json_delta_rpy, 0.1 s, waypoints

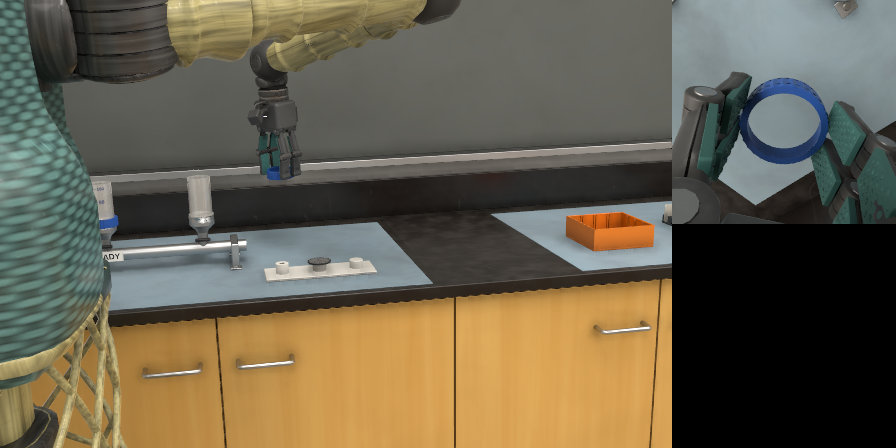R 775 -385 1090, 8 -3 -100, 78 63 4, 58. Base. Camera -891 -430 1357, 97 -4 -23, -5 -100 -4

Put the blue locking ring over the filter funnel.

{"arm": {"position": {"x": -42.5, "y": 94.8, "z": 38.3}, "rotation": {"roll": -1.1, "pitch": -0.7, "yaw": 21.6}, "grip": 0.49}, "base": {"forward": -0.2, "left": 0.0, "turn_left": 0.0}}
